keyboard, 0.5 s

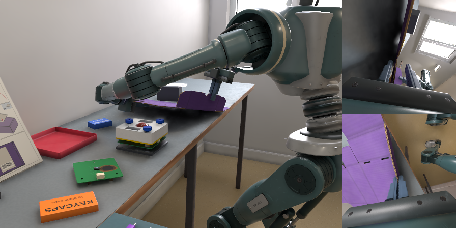R 170 281 1262, -27 96 -9, 74 14 -66, 2. L -95 293 1252, 66 25 71, 15 -97 20, 35. Base. Camera 372, 0 27 96, 100 -2 0

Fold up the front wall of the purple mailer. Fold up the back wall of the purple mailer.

R> a15 f1 w11 k13 q5 l15 x2 L> d8 f3 w10 e1 x35
